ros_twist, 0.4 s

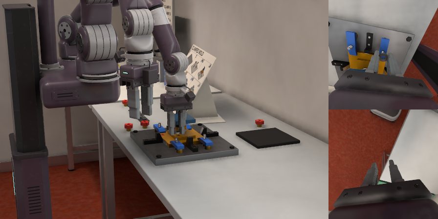R 108 -475 251, 0 -1 -100, 87 49 0, 34. L 318 -160 89, 0 -1 -100, -100 1 0, 25. Base. Camera -238 -1699 592, 31 92 -26, 95 -32 -1

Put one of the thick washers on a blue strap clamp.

right_twist: {linear: {x: 0.000, y: 0.000, z: 0.000}, angular: {x: 0.00, y: 0.00, z: 0.00}}
right_gripper: {position: 0.034}
left_twist: {linear: {x: 0.000, y: 0.001, z: -0.025}, angular: {x: 0.00, y: 0.00, z: 0.00}}
left_gripper: {position: 0.000}
cmd_vel: {linear: {x: 0.000, y: 0.000}, angular: {z: 0.000}}
